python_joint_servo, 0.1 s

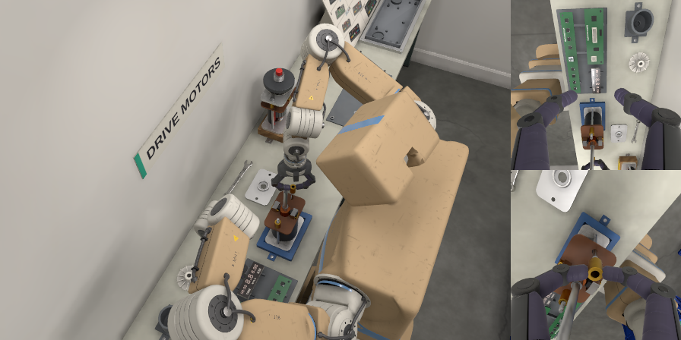R joints 118 13 -107 129 -65 13 -6, 274 -127 185, 0 0 -100, -86 -51 0, 12, tips 0 -15 130, 0 14 130. L joints 144 31 -112 127 -69 40 5, 296 218 316, 0 0 -100, 100 1 0, 46, tips 0 31 146, 0 -31 146. Torso joints 488. Base. Camera 3 563 1388, 28 -49 -83, -89 -45 -4
right.servo_j([2.061, 0.222, -1.870, 2.248, -1.140, 0.232, -0.099])
right.gripper.move(0.012)
right.move_thumb(0.000, -0.015, 0.130)
right.move_index(0.000, 0.014, 0.130)
left.servo_j([2.518, 0.550, -1.956, 2.209, -1.200, 0.693, 0.079])
left.gripper.move(0.046)
left.move_thumb(0.000, 0.031, 0.146)
left.move_index(0.000, -0.031, 0.146)
torso.move(0.488)
base.move(0.000, 0.000, 0.000)

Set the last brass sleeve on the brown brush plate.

right.servo_j([2.001, 0.205, -1.909, 2.236, -1.133, 0.157, -0.110])
right.gripper.move(0.000)
right.move_thumb(0.000, -0.010, 0.127)
right.move_index(0.000, 0.006, 0.126)
left.servo_j([2.518, 0.550, -1.956, 2.208, -1.200, 0.693, 0.078])
